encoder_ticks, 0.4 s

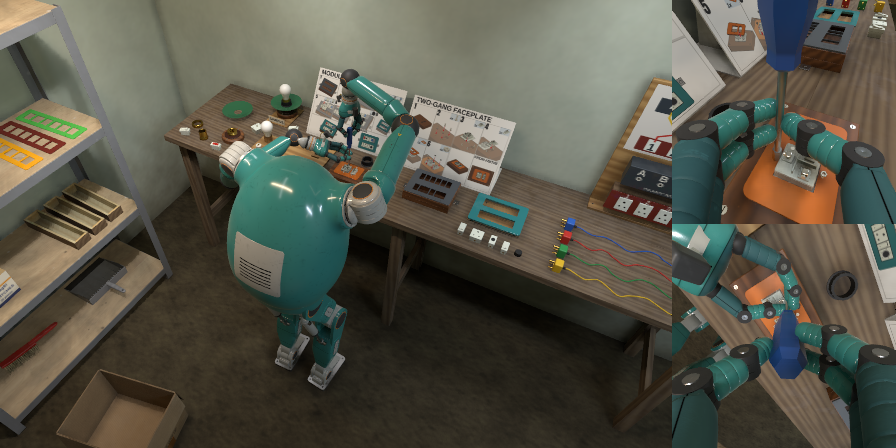R joints 116 26 -70 73 98 -97 99, 491 64 1037, 1 1 -100, 90 -44 1, 15, tips 0 -16 145, 12 17 146, -12 16 146. L joints 31 38 -13 113 82 -52 51, 491 68 914, 37 -87 -33, -92 -39 -1, 1, tips 0 6 145, 12 -11 147, -12 -13 147. Torso joints 449. Base. Camera -874 -666 2171, 59 34 -73, 50 -87 0
3364,2341,1254,2875,3166,941,3174,15,0,-16,145,12,17,146,-12,16,146,2404,2478,1897,3331,2981,1453,2633,1,0,6,145,12,-11,147,-12,-13,147,449,0,0,2048

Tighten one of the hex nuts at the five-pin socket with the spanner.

3364,2339,1252,2874,3166,942,3267,0,0,-4,140,12,6,142,-12,8,143,2404,2478,1897,3331,2981,1454,2634,0,0,3,143,12,-6,145,-12,-7,145,449,0,0,2048
